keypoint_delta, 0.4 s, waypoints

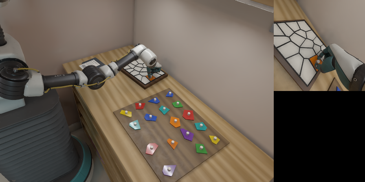R 121 726 941, -1 100 0, 48 0 88, 7, tips 15 31 124, 16 62 126, 6 44 69, -9 41 61, -21 40 56. Base. Camera 772, 3 68 73, 100 -4 0

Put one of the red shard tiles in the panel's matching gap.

R508479487497500495502500503t500498500i499503500m500500503r500500503l500500502 B500500500
